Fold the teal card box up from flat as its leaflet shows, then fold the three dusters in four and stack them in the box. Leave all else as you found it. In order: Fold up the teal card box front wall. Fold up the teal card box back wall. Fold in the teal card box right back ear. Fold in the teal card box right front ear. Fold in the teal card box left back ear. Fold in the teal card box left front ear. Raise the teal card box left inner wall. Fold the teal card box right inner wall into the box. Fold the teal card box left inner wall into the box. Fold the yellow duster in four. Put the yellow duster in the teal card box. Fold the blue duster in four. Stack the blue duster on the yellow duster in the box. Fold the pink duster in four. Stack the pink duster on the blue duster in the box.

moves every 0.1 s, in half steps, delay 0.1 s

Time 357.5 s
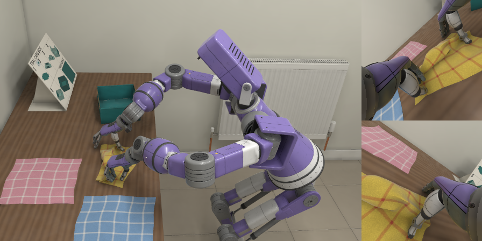C532 R438754594495600501401495511096t517482620i521604625m504607626r487607622e509690651 L456753544494600502597506479016t514469624i521438625m504438625r488437622e531687482

Lt502499500
Lt502500500i500498500m500498500r500499500
Rt500500501 L497510500498500499500t502506500i500493500m500493500r500493500
L494510501t502514500i500488500m500487500r500488500
L494510501498502499500t503520500i500486500m500486500r500487500
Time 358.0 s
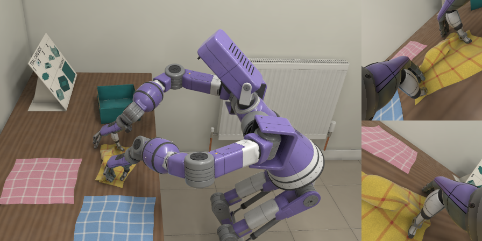C532 R438754594495600500401495511096t516482620i521604625m504607626r487607622e509690651 L455753545494600501597506478026t514472623i521431625m504431625r488431622e530687483

Rt500501500 L494508501t503520500m500490500r500490500
L494508501t502518501
L494510501t501514501
L497510500
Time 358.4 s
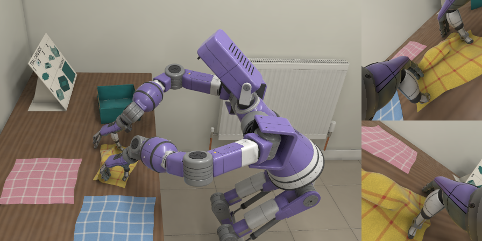C532 R438754594495600500401495511096t516482619i521604625m504607626r487607622e509690651 L454753545495600501597505478051t516488623i521422625m504422625r488421622e529687484

L496510499
L496512499t500501501i500501500r500502500
L496512499t500492500i500504499m500501500r500506500
Rt499501501 L496512499t500484499i499507499m500503499
